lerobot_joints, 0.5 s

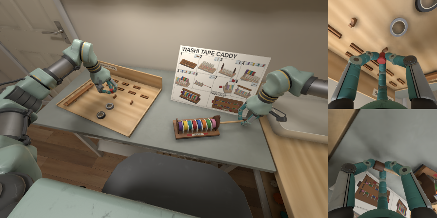R joints 98 47 -114 92 -105 83 92, 524 -294 49, -2 7 -100, -27 96 7, 21, tips 0 -28 147, 12 7 149, -11 8 149. L joints 68 56 -58 81 -138 109 136, 567 414 79, 16 -9 -98, -85 48 -19, 16, tips 0 16 145, 14 -8 146, -14 -8 146. Torso joints 317. Base. Head 12 50. Camera 102 16 548, 63 13 -76, 20 -98 0
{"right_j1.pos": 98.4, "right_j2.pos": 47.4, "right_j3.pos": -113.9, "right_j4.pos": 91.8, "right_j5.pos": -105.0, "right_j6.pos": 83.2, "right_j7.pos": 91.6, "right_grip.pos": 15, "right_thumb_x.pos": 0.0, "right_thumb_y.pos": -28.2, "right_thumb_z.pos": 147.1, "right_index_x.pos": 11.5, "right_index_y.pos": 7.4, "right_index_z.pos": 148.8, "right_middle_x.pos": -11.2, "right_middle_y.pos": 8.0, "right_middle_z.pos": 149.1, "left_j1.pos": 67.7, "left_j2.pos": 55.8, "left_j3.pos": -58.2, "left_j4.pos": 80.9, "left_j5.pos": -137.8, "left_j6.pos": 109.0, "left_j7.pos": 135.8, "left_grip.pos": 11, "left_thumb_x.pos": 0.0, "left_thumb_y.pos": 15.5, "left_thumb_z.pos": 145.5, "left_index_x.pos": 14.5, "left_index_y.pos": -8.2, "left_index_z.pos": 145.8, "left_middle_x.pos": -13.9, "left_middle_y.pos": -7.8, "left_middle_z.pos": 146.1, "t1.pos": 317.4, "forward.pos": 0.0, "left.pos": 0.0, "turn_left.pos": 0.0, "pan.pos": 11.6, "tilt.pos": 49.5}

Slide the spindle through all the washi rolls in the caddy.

{"right_j1.pos": 97.4, "right_j2.pos": 42.3, "right_j3.pos": -111.7, "right_j4.pos": 99.8, "right_j5.pos": -108.2, "right_j6.pos": 82.9, "right_j7.pos": 105.7, "right_grip.pos": 5, "right_thumb_x.pos": 0.0, "right_thumb_y.pos": -20.9, "right_thumb_z.pos": 144.9, "right_index_x.pos": 6.0, "right_index_y.pos": 2.9, "right_index_z.pos": 145.9, "right_middle_x.pos": -6.7, "right_middle_y.pos": 3.6, "right_middle_z.pos": 146.2, "left_j1.pos": 67.7, "left_j2.pos": 55.8, "left_j3.pos": -58.2, "left_j4.pos": 80.9, "left_j5.pos": -137.8, "left_j6.pos": 109.0, "left_j7.pos": 135.8, "left_grip.pos": 1, "left_thumb_x.pos": 0.0, "left_thumb_y.pos": 2.8, "left_thumb_z.pos": 138.6, "left_index_x.pos": -3.5, "left_index_y.pos": 1.6, "left_index_z.pos": 135.6, "left_middle_x.pos": 3.3, "left_middle_y.pos": 0.4, "left_middle_z.pos": 136.9, "t1.pos": 317.4, "forward.pos": 0.0, "left.pos": 0.0, "turn_left.pos": 0.0, "pan.pos": 11.7, "tilt.pos": 49.5}
